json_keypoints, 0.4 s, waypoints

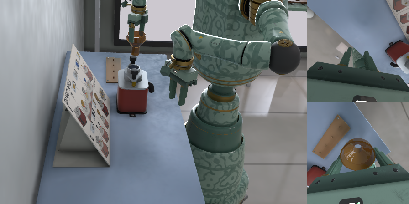R 302 -338 914, 1 0 -100, -71 -70 0, 89. L 375 318 985, 0 0 -100, 31 -95 0, 37. Base. Camera 878 1327 1677, -32 -78 -54, -94 33 8
{"right": {"points": [301.2, -337.3, 1033.5, 341.0, -299.5, 913.7, 263.4, -375.8, 913.3]}, "left": {"points": [375.4, 317.9, 1104.8, 384.0, 290.9, 984.7, 366.5, 345.2, 984.8]}, "base": [0.0, 0.0, 0.000]}

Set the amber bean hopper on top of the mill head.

{"right": {"points": [338.6, -213.4, 1110.0, 377.2, -176.2, 990.1, 301.7, -251.9, 990.0]}, "left": {"points": [375.9, 318.4, 1104.5, 384.4, 291.3, 984.5, 366.8, 345.5, 984.5]}}
